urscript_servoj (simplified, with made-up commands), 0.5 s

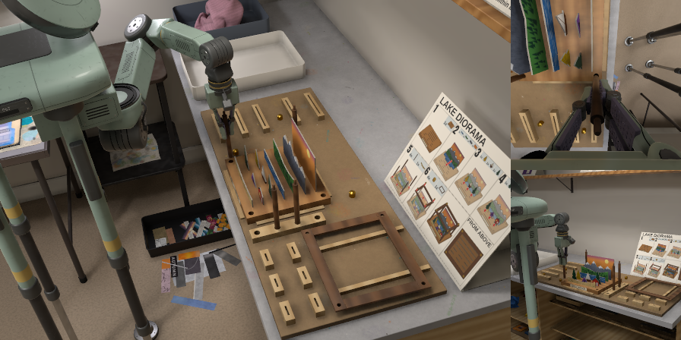R joints -67 104 62 138 60 97 22, 503 -31 156, 0 0 -100, -99 14 0, 11. Torso joints 618. Base. Camera 117 -1370 1126, 25 73 -63, 92 -39 -9
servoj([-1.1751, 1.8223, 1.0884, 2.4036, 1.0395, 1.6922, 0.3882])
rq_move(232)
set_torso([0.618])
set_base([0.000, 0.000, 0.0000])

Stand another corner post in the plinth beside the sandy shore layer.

servoj([-1.1781, 1.8002, 1.1365, 2.4332, 1.0875, 1.6677, 0.3817])
rq_move(255)
